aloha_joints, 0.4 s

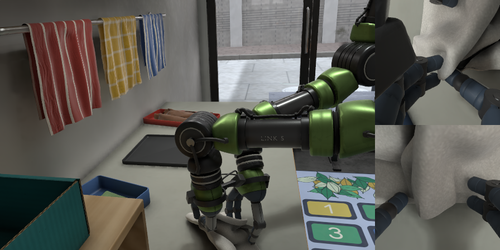R joints -30 12 65 40 -75 73, 453 73 24, 15 6 -99, 56 -83 3, 66, tips 0 -42 145, 12 41 147, -12 41 147. L joints -6 10 75 -2 -93 -54, 541 108 73, 22 -52 -82, -46 69 -56, 0, tips 0 12 145, 12 -2 146, -12 -3 147. Torso joints 761. Base. Camera 397 729 515, 24 -91 -33, -97 -24 -6
[-0.105, 0.183, 1.314, -0.034, -1.622, -0.944, 0.00, 0.000, 0.012, 0.145, 0.012, -0.002, 0.146, -0.012, -0.003, 0.147, -0.531, 0.204, 1.136, 0.700, -1.311, 1.268, 0.52, 0.000, -0.042, 0.145, 0.012, 0.041, 0.147, -0.012, 0.041, 0.147, 0.761, 0.000, 0.000, 0.000]

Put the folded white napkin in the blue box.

[-0.105, 0.183, 1.314, -0.034, -1.622, -0.944, 0.00, 0.000, -0.014, 0.131, 0.012, 0.018, 0.135, -0.012, 0.019, 0.135, -0.528, 0.209, 1.125, 0.701, -1.308, 1.261, 0.45, 0.000, -0.037, 0.145, 0.012, 0.036, 0.147, -0.012, 0.036, 0.147, 0.761, 0.000, 0.000, 0.000]
